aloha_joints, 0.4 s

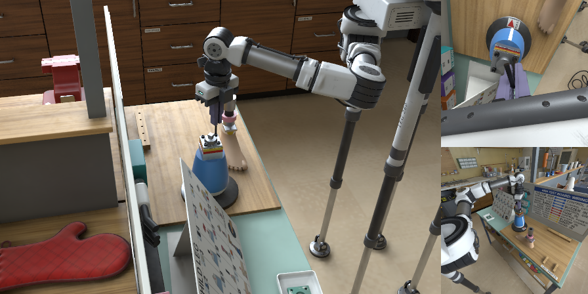R joints -69 100 79 98 -101 -99 30, 719 169 1060, 1 0 -100, -87 -49 0, 4. Torso joints 667. Base. Camera 988 1281 1865, -19 -76 -62, -97 23 3
[-1.212, 1.741, 1.372, 1.711, -1.770, -1.735, 0.527, 0.04, 0.667, 0.000, 0.000, 0.000]

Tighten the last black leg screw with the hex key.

[-1.217, 1.735, 1.368, 1.714, -1.775, -1.731, 1.408, 0.00, 0.666, 0.000, 0.000, 0.000]
